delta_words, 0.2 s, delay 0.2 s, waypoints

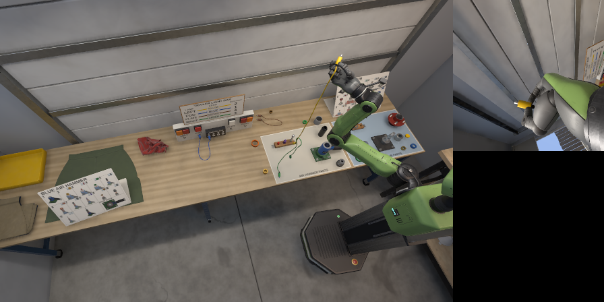R 426 668 737, -66 -74 15, -38 50 78, 2, tips 17 34 106, 18 58 107, 6 46 62, -10 43 56. Base. Camera 1600, 0 89 46, 100 0 0

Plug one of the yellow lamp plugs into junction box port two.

R left 10 up 40 ccw 3 tipleft 6 close 2t502518490i504483490m500499501r500499501 B500500500
